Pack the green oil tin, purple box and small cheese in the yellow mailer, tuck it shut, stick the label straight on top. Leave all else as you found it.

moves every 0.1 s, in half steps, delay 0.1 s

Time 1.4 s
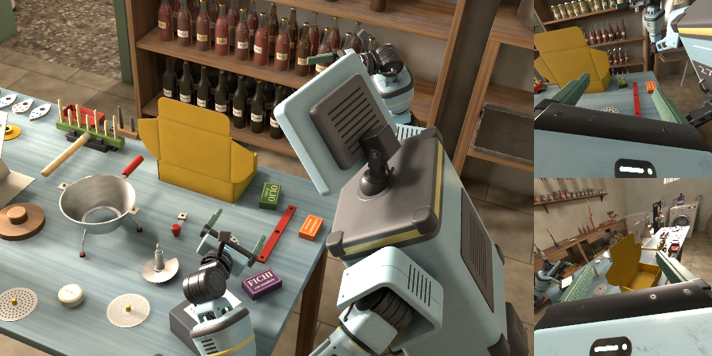C539 R546722633403507475475499597110e624790663 L500766525533508594587537466110e520811427

hold
R500494500 L500494500
R502482499e494486500 L502482499e501478496
R504466499e489472499 L502464499e502458493
R502454499e492458500 L500452500501500502500e501448496
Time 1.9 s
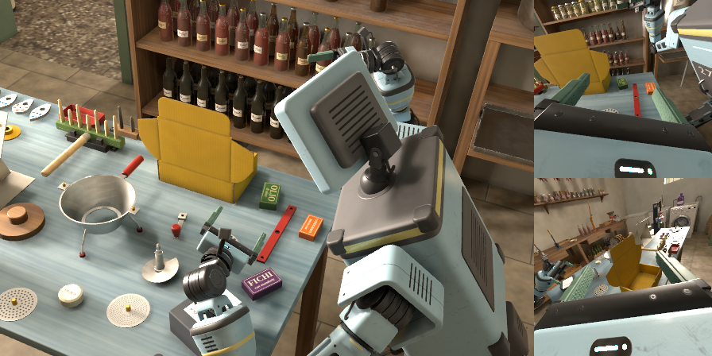C539 R546719633403506475475499597110e623788664 L501763525533508594587537466110e520809427

R500446500500500500500e495448504 L500446500e498446499
R500446500e497448503 L500448500e498448499
R500454500e496456501 L500456500e501454498
R500456500e496458501 L500456500e502454499
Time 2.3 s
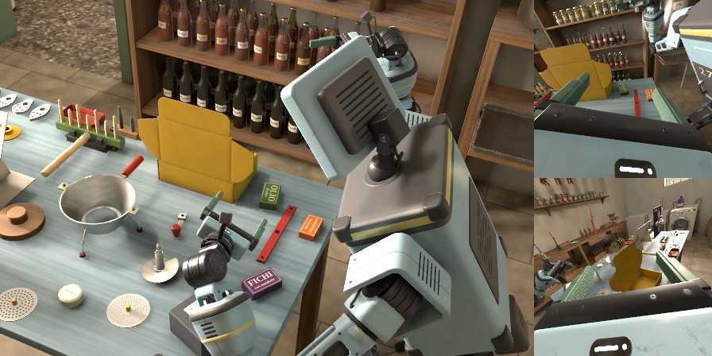C539 R546708633403506475475499597110e622777664 L501751525533508594586537466110e520797426

R498458501e496460499 L498458501e502456499
R498468501e497470497 L498468501e506460498
R496484501e494486493 L500486500499500498500e510474497
R496498501
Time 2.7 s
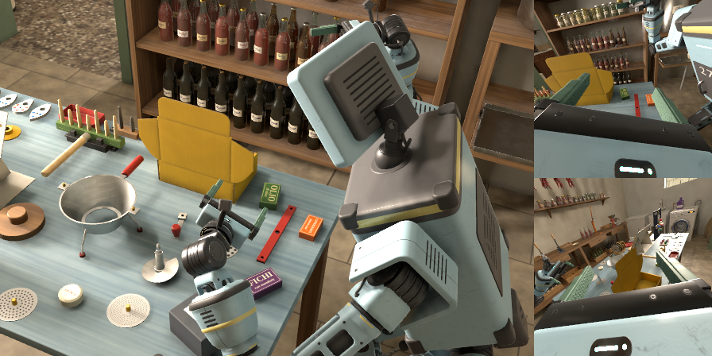C539 R546700633403506475475499597110e621769664 L501743525533508594586537466110e520787426

L498502501
hold
hold
hold
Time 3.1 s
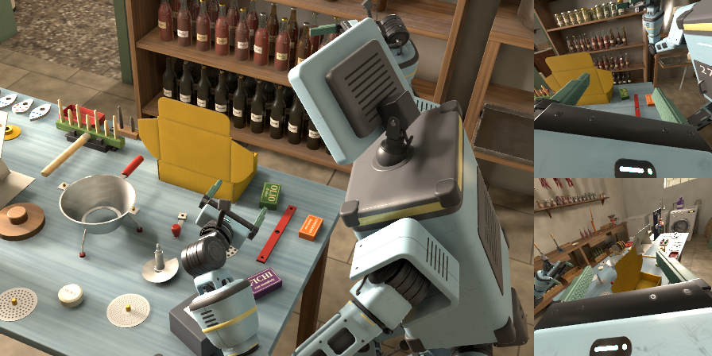C539 R545700633403506475475499597110e620769664 L500744525533508594587536466110e521786426

R495498489500494500500 L481510499498490507500
R486500475500486500497 L458522500496478514500
R473500454500474500500 L432534497492464523500
R464500436501464502496 L413542495490456530497
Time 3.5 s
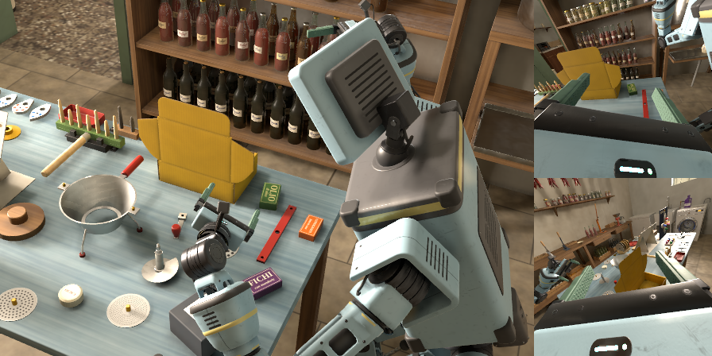C539 R543700630405507468468499595107e620768664 L494747525522512597587542475110e522786425

R456500417501454504500 L406540485488454535500
R452502410501450504497 L407536476488454537500
R460500422501456502500 L425524473489462533500
R469500438501464502500e508432512 L444516473492472528500
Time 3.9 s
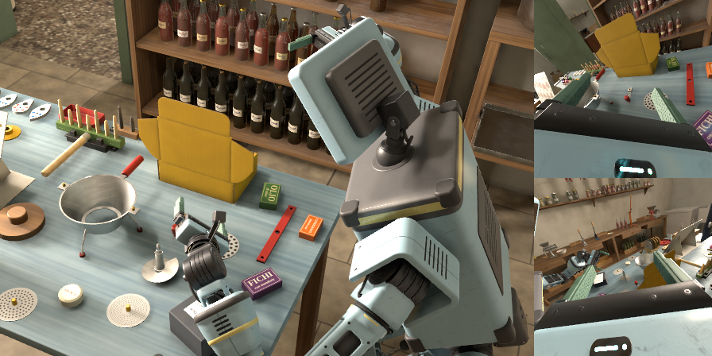C539 R534700612422506438438498578101e619760666 L474756521484521597578563499107e525784418

R474500443501466502500e524408510 L451510475493476525500
R479502450501470502497e532386503 L456508478492478521500
R481500464501478502500e536382493 L466504479493482517500
R481500472501484502500e523390487 L473502481494486516500
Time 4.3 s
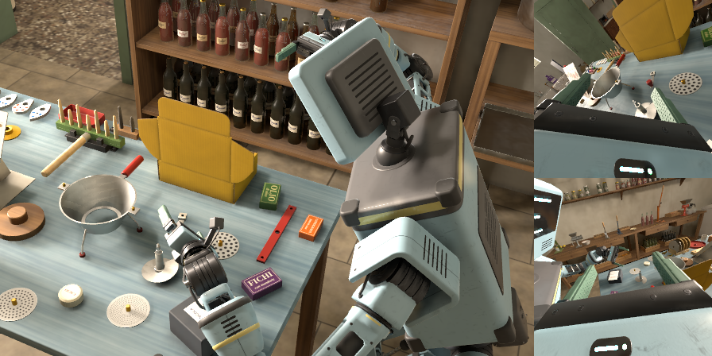C539 R529700600439506421421497561098e623741668 L464757516464522591565576507107e527783415

R483498472501484502500e504404484 L476504482496486516500
R484498467501482502500e486424488 L476498482496488516500
R482500468501480502500e472440490 L474502483494488514500
R480502460501476502497e454436487 L468500476491484519497
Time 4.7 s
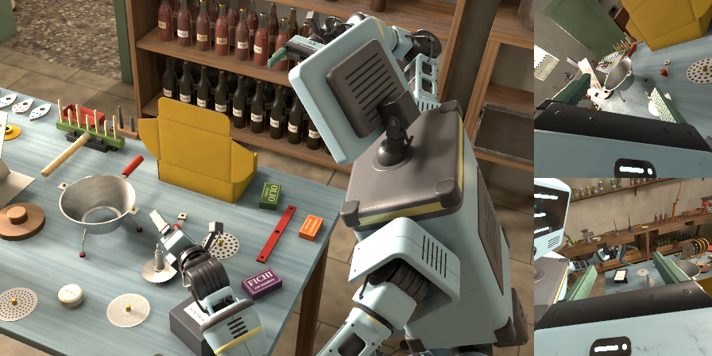C539 R525701594449506414414496551098e624719665 L459758512453520586554583510107e529783413

R472502444501466502500e430418477 L462498465490478528500
R467502431501460502495e405418470 L458492456488476535500
R462506422501458502500e387434463 L455488449483474541500
R463514419502458499500 L456480444478472546500
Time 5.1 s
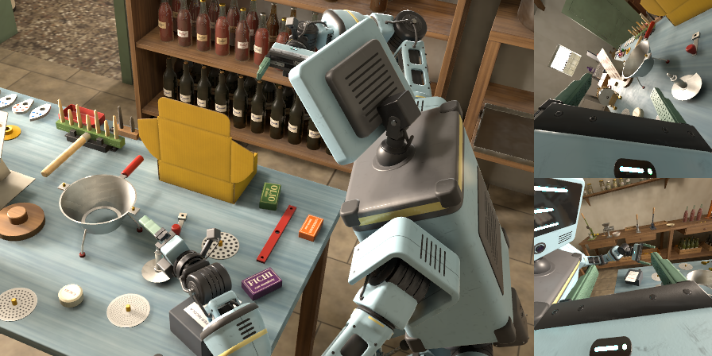C539 R520701583469506405405495531093e609703660 L452757506439516577536593509104e531783411

R471534423507470496500 L465476446477474549500
R481556429514486492497 L472470448476476551497
R491578436521506487500 L485464457476480551500
R499594440526520484500 L495458464474484552500
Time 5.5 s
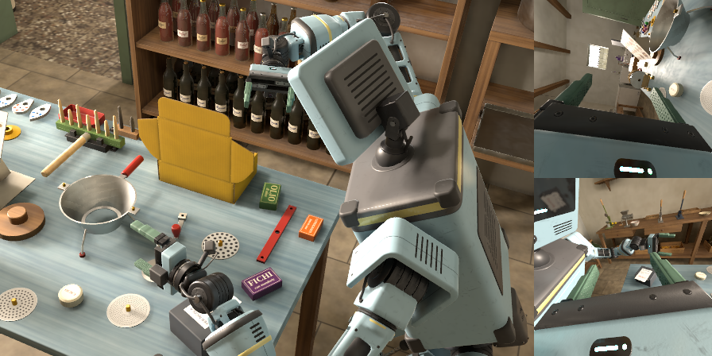C539 R513710564491515402400499509090e588694652 L443751492420500561495600493101e534785410

R504602444528526481500 L508454477474490554500
R505606446530528481500 L517450487475496556500
R503606447530528483500e474474468 L529446498477502555500
R503600449528526483500e462476463 L537446505478506553500
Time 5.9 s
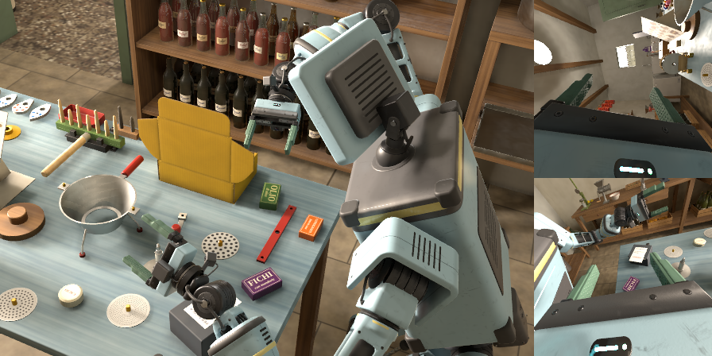C539 R514733552476538410404508529090e586688646 L445741488422479558457586474101e538786408

R503564468517516488500e470490476 L530466508487504533497
R501522489507506496500e487508500 L511490503495502512500
Re496520516
R501498502e497522518
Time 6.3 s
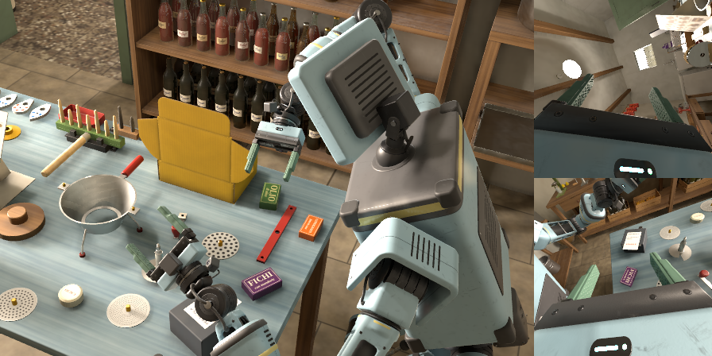C539 R515744546471549418408510539090e580687642 L450735489429468563439573468098e539784405

Re495522518
Re494522516
Re494522516
Re494524516
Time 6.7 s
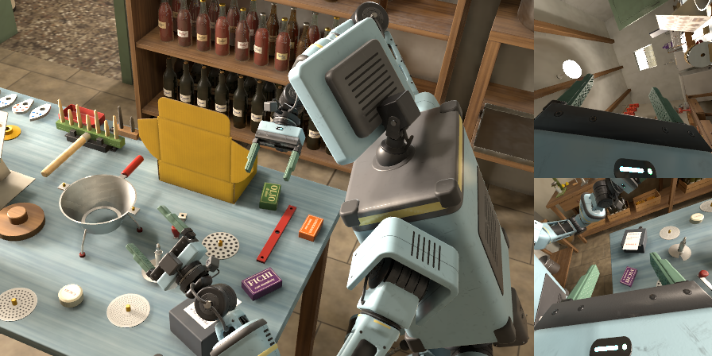C539 R515744546471549418408510539090e579691645 L450735489429468563440573468098e539784405

Re496524516
Re494526514
Re494526514
Re494526514
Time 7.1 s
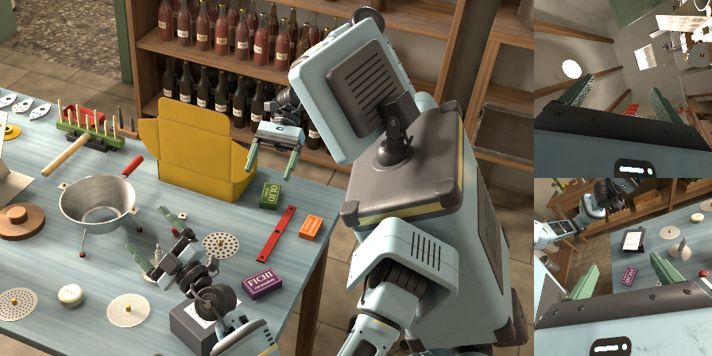C539 R515744546471549418408510539090e578697649 L450735489429468563440573468098e539784405

Re494528514
Re494530514
Re492532515
Re491532513
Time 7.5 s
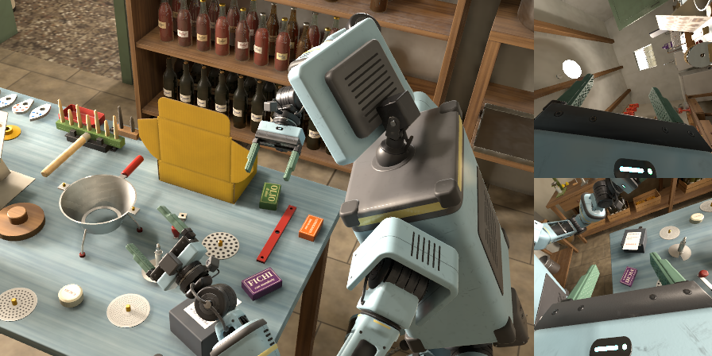C539 R515744546471549418408510539090e576703652 L450735489429468563440573468098e539784405

Re492536515
Re489542514
Re489542512
Re489544512
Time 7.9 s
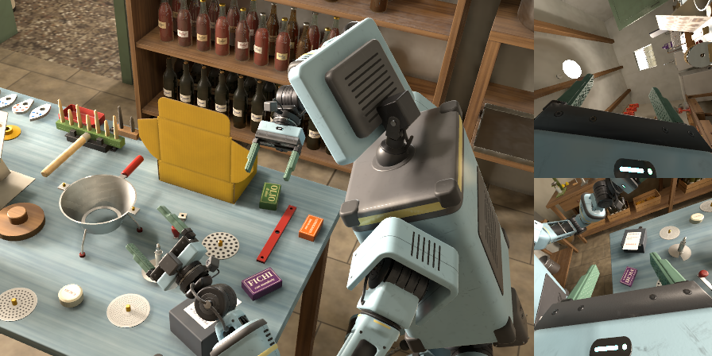C539 R515744546471549418408510539090e574711655 L450735489429468563440573468098e539784405

Re486548508
R500502500e486552508
R500516494503504497497e484532501 L509492502498502509500
R503550474514512490500e471484480 L529472506494504527500
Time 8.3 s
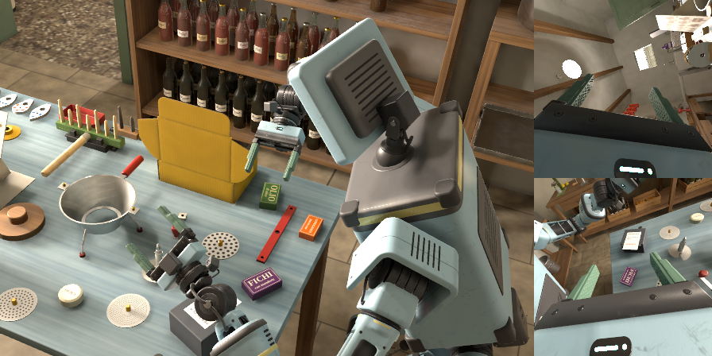C539 R514745546470549418409510539090e571721657 L450735489429468563439573468098e539784405

R506580457523520485500e455442455 L547456509488506543500
R506592452527524486500e440446439 L554454507486506550500
R507590454527524486500e427480437 L556454504488506552497
R504572465519520488500e434512449 L545468505491504540500
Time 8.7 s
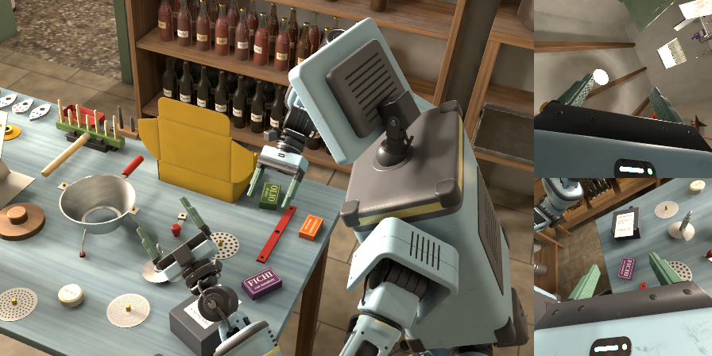C539 R516762537465565433416510554087e562714648 L460726491445453569418547466098e541784404

R502542479510512493500e454540472 L530482503495502526500
R503522489507506496500e463590495 L521488500497502518500
R501510498503504497500e475594501 L519488501498502515500e503498497
Re490550503 L517490501498500515500e502508506
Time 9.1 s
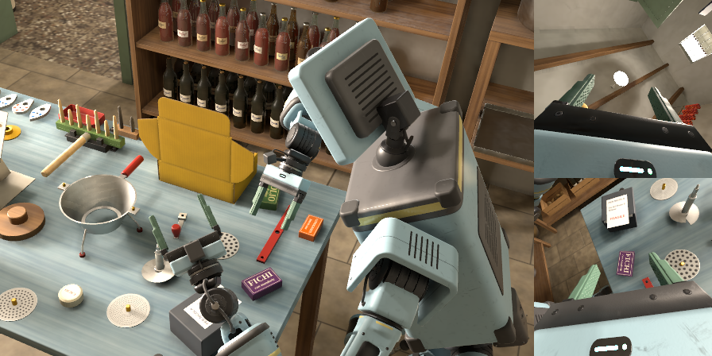C539 R517770533463572441422510561087e550724641 L467721491456446572410528466095e541784404

L518490499498500515500
L518488499498502515500
L516490499498502515500
R500502500 L511494501
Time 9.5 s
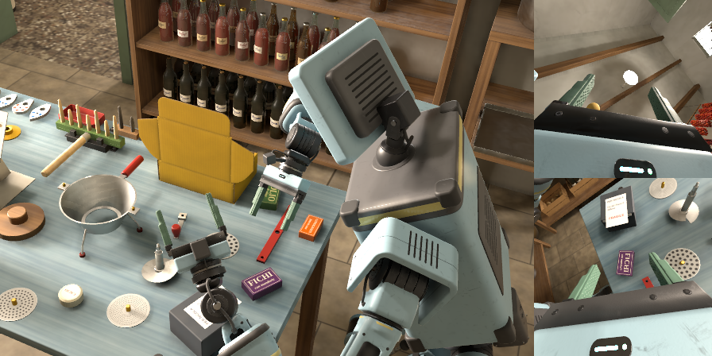C539 R516770533463572442422510562087e549730641 L471719491463443573407517467095e542785404

hold
hold
hold
R500496508502500499497 L504500507493496512485
R504490520e517478514 L508502514487494525500
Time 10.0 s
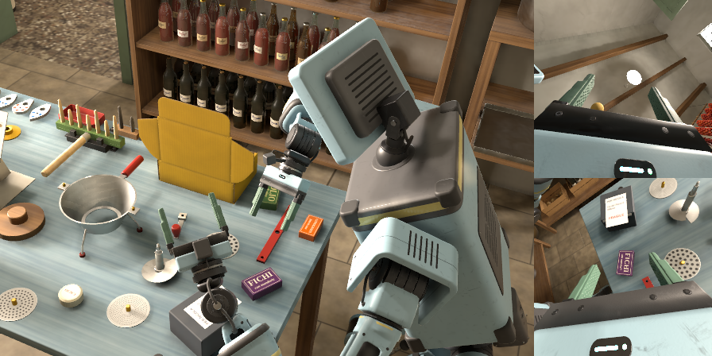C539 R516771533463572441422510562087e549730641 L472718491465442573407515467095e542786405

R507482536502502499500e535460527 L513506523477492536500
R509474552502504499500e548464536 L515512529470490547500
R513468563504504499500e558482547 L514520531467488550500
R511462572504504501500e567486549 L514524531466490548500
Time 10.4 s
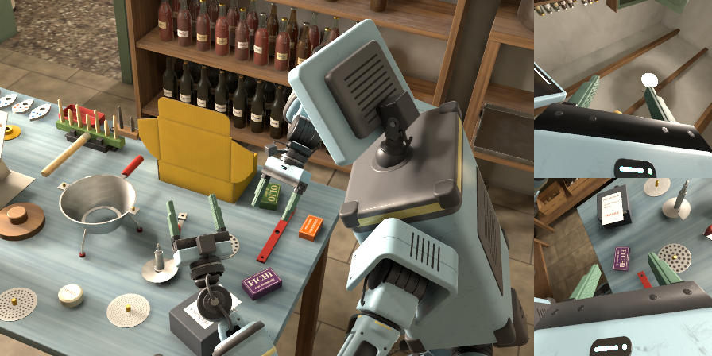C539 R518767540463573443423510563084e556724647 L474720496475446581409484461080e539783404

R512464576504504499500e570494546 L510534533466492546500
R514462575504504499500 L505538530464492548503
R514462575504504499500 L502542527462492547500
R512464576506504498500 L497548524461492545500
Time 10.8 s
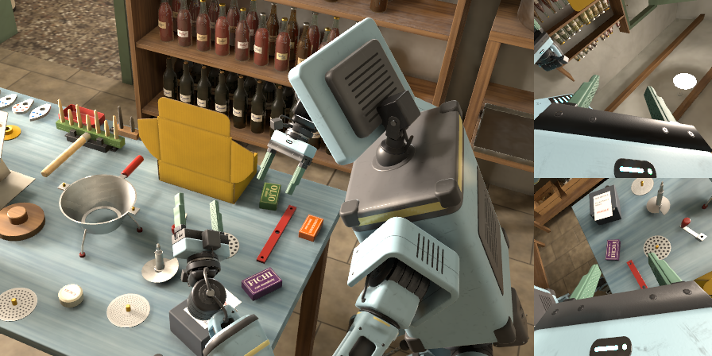C539 R520759557461575446425508566084e571722657 L476727503486462591426443465082e536777403

R512464576506504498500 L493554519461494545500
R512464576504504499500e563512523 L488558514459494544500
R512462576504506499500e561516521 L483560512456494542500
R514464575504506499500 L477562507456496541500
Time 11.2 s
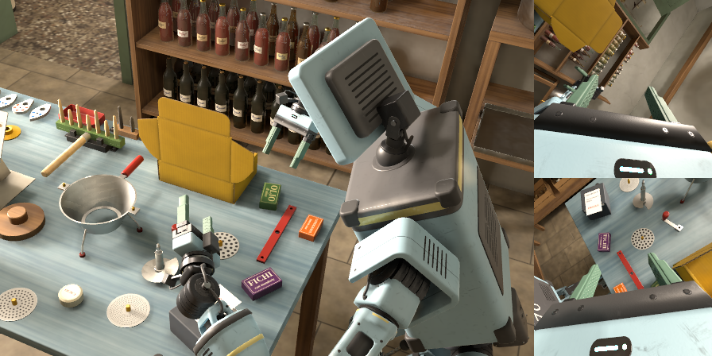C539 R523751573460577450427506568084e587723664 L475739507490487599452414484083e533770402

R514462575504504499500 L475564501456498541500
R512462576504504499500 L474564497456498541500
R512462574506504498500 L472564496453498539500
R512464576506504498500 L469562495451500540500
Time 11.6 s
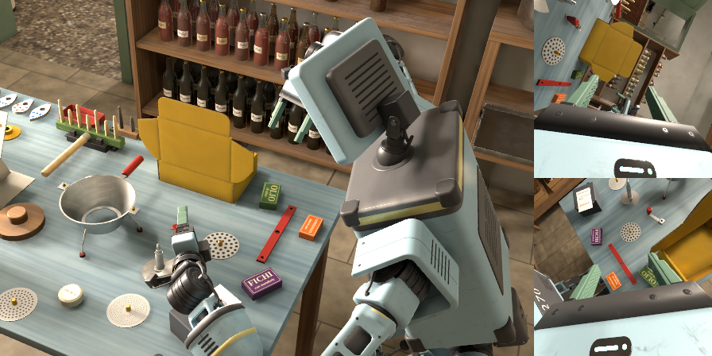C539 R526742590459578454430505571084e600725667 L470753508488517598481403515083e529764402

R512464576504504499500 L469556493451502540500
R514464575504506499500 L471552494453502539500
R514464575506506498500 L469544493453502537500
R514464575506504498500e515510502 L468538491453504537500
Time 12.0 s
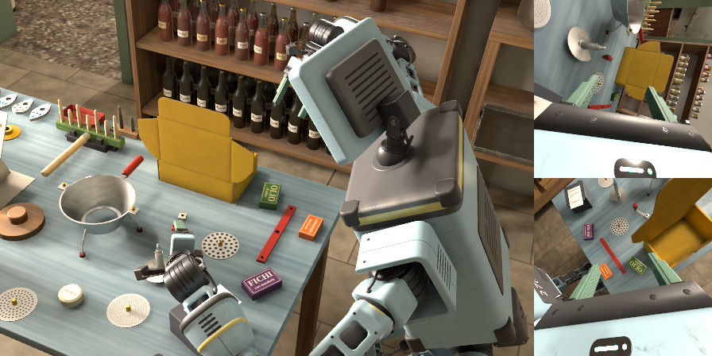C539 R528735604458580457432503573084e608727668 L464764506480543588507411545083e525760404

R512464576504504499500 L462532486453504537500
R512466574504504499500 L459526483452502535503
R511466565504504499500 L458516477452500535500
R510472555504504499500 L456508473450498536500
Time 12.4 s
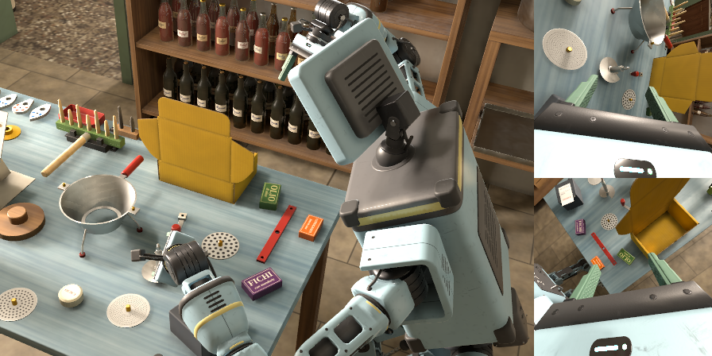C539 R531726623457582462435501576084e612728668 L455773503466567566532442575086e520757408

R506482540 L453498470450498534500
R504488526502502499500 L453488468452496533500
R502494512 L462484472461494529500
L475484478472494519500
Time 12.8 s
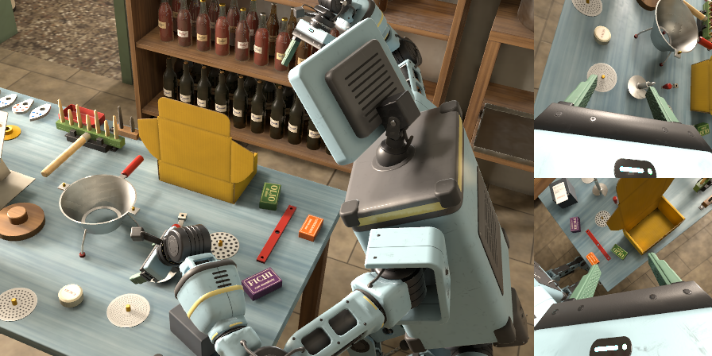C539 R533722633457583464436500577084e612727668 L445772496446575538541484590086e515753413

L486490488485498511500
L494498495495500504500
hold
hold
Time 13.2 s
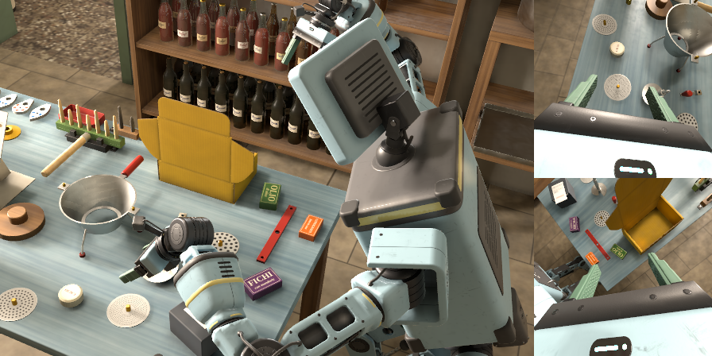C539 R533721633457583464436500577084e612727668 L441770493438574527540500592086e513751415

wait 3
R501500502500502500500
R501500504
R501500504500502500500
R501498504498504501500
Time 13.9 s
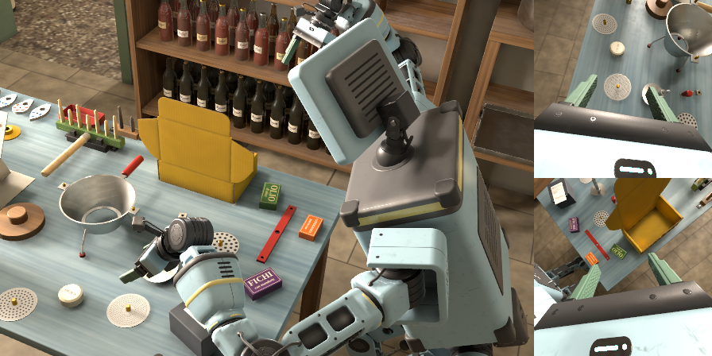C539 R533721633457583465437500578084e612727668 L441770493438574527540500592086e513751415

R504498505499504502500
R504498507501504502500e512496498
R502498508500506500500e512494498
R502498508498506501500e512496498
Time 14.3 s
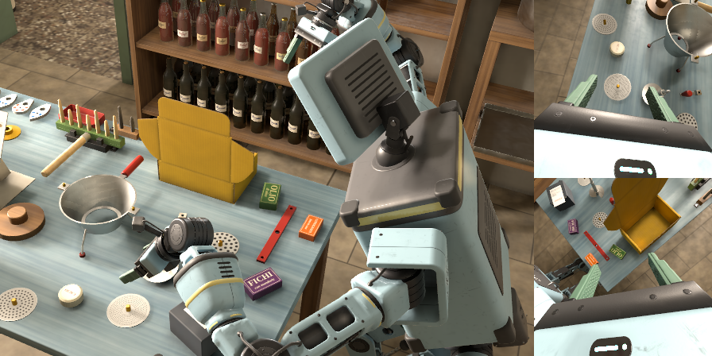C539 R534721634455582466439500579084e614727668 L441770493439574527540500592086e513751415

R504500507496506501500 L500500500
R505498509496508501500
R505498511498508501500
R503498511499508502500e516498497
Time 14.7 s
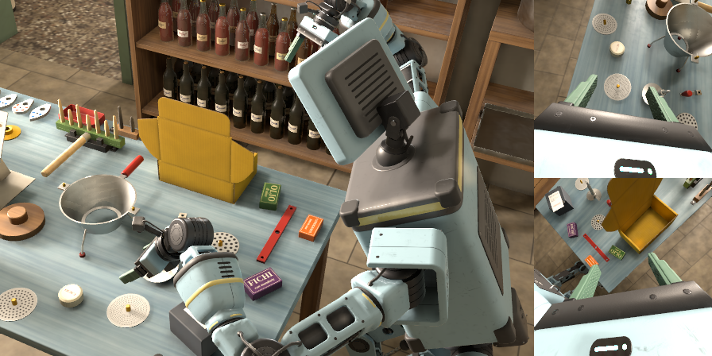C539 R534721636453581466443501582084e616727668 L441770493439574527540500592086e513751415

R503500510497508503500e518502499
R505500511494508502500e516508499
R503502511494508502500e516508499
R503500511494510502500e514504498
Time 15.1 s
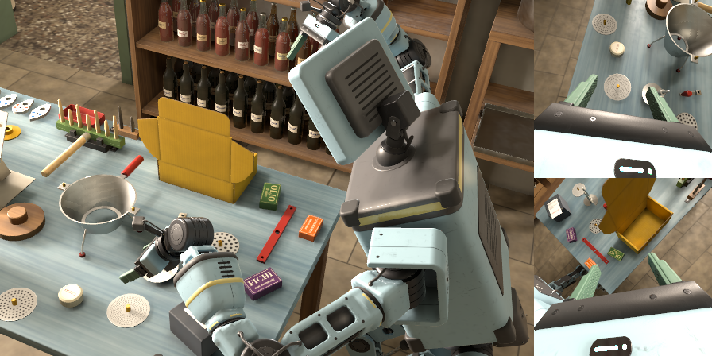C539 R535721638449580467449503586084e620728668 L441770493438574527540500592086e513751415

R503502511494510502500e512506498
R503502510492508502500e515514500
R503502510492508502500e511516501
R500504508492508502500e510516499
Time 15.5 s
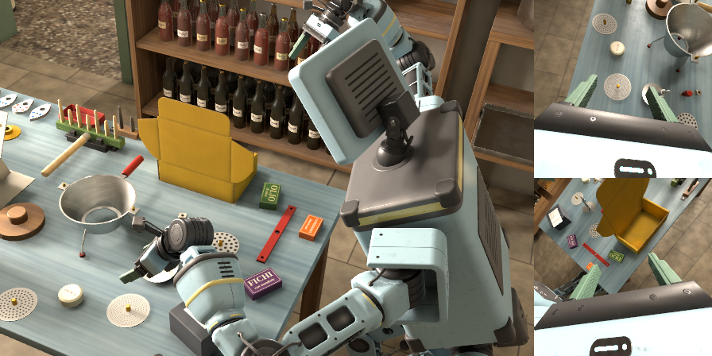C539 R536721641446577467455507589084e623730668 L441770493438574527540500592086e513751415

R500506506490508503500e510518499
R499504504491506505500
R497504505490506503500
R495506504489506503500
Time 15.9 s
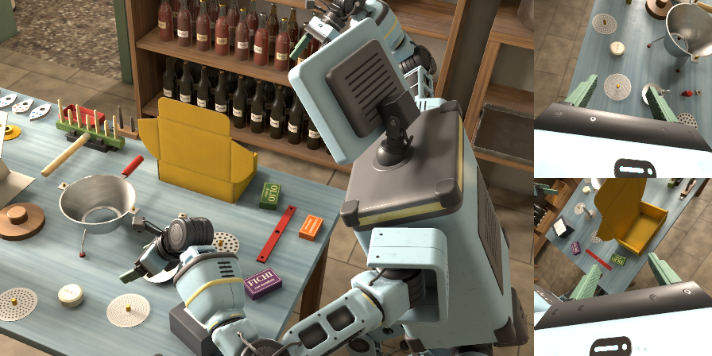C539 R536722642442573465459511591084e625733668 L441770493438574527540500592086e513751415

R492506500489504503500
R491506498490502503500
R490504495490502503500e501510502
R489502493489502503500e499510502
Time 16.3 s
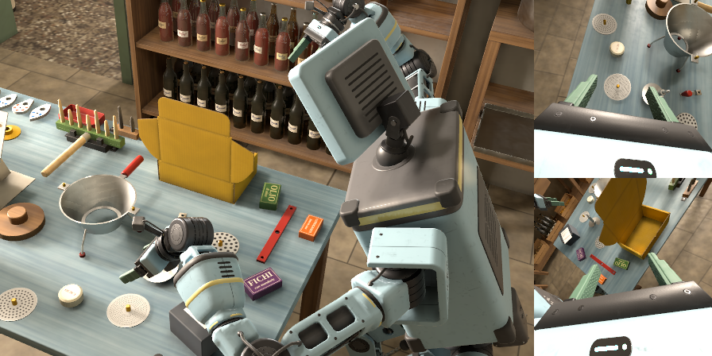C539 R534723642439569461462518591084e625736668 L441770493439574527540500592086e513751415

R488502489489502503500e499508502
R486502488490502503500
R483502486490500503500e498498501
R482502482490498503500e498494501
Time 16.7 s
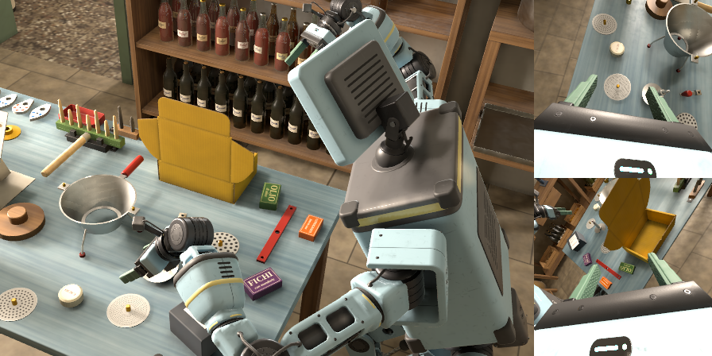C539 R532724640437564456463525589084e625738668 L441770493438574527540500592086e513752415

R482498480492498502500e498490501
R481498479492498502500e496486499
R482498476492496500500e438554508
R483498472494496500500e432562510
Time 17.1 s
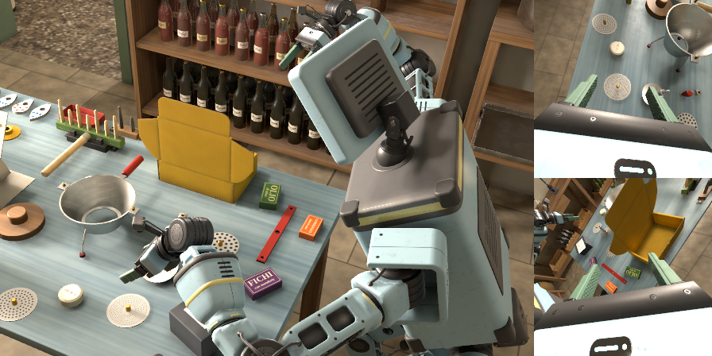C539 R528724636437560451461530587084e624736668 L441770493439574527540500592086e513751415

R473500454495492497500e416558511
R463504427496486493500e397544510
R458510402500480487500e386530509
R458518381507476483500e375516507
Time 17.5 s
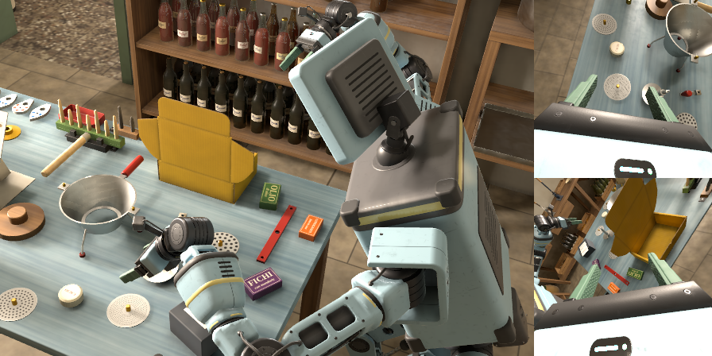C539 R528725636436558449463534586084e622743668 L441770493438574527540500592086e513751415

R463522369513474479500e371502503
R470528365520472475500e375490500
R480528372524474474500e379478495
R490526390527480477500e402470492
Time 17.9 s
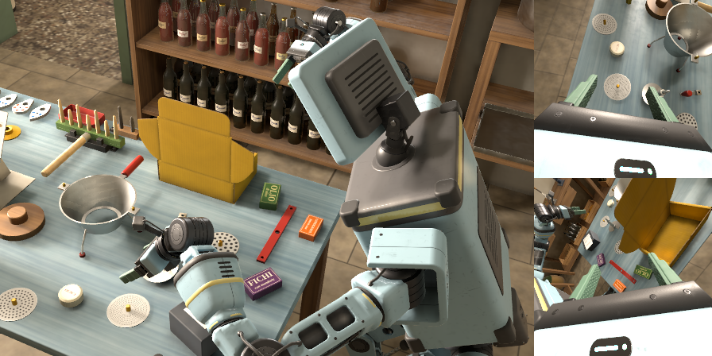C539 R524729623447564445457536583084e608746669 L441770493438574527540500592086e513751415

R499524421524486482500e428472490
R504518451519492488500e453474491
R507516462518494490500e462476491
R505512463519494492500e462478491
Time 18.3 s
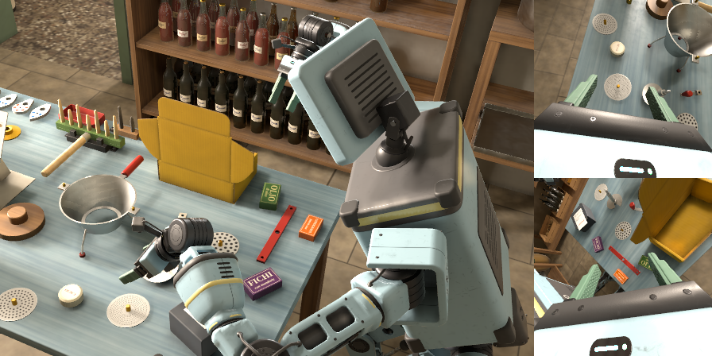C539 R523734605462579453452527584084e591740667 L441770493439574527540500592086e513751415

R505512467519494494500e465476490
R506510471519496494500e467476489
R505508475517498495500e472474490
R507510481517498495500e476476490
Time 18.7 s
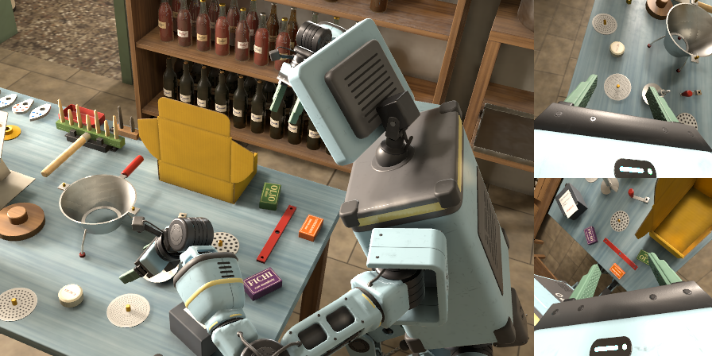C539 R524736598467587462450518585084e583735664 L441770493439574527540500592086e513751415

R506508484516498497500e483476491 Le501498498
R504506486514500498500e482476489
R505506490512500498500e484482490
R504504493512500498500e489480493
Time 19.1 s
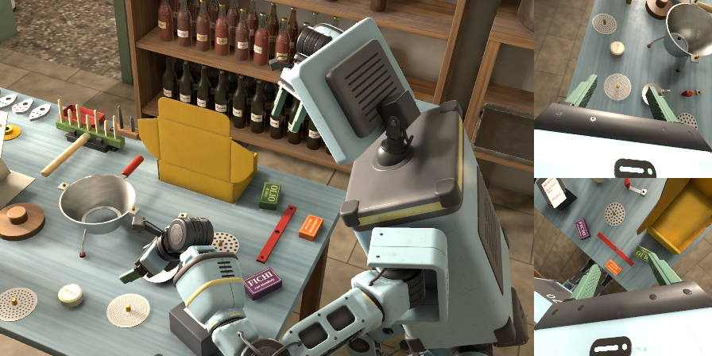C539 R526738594470592474450508586084e578730662 L441770493439574527540500592086e513751415

R503504495510500499500
R503502495508500500500
R503502495506500498500
R501500498504500499500
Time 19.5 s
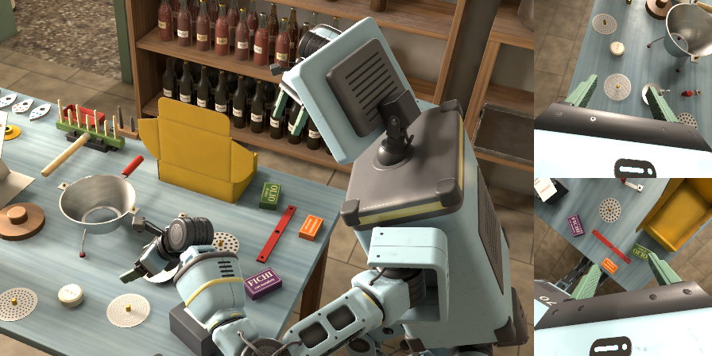C539 R527739592471594482450501587084e576726660 L441770493438574527540500592086e513751415

hold
R500500500
hold
hold
R499508490
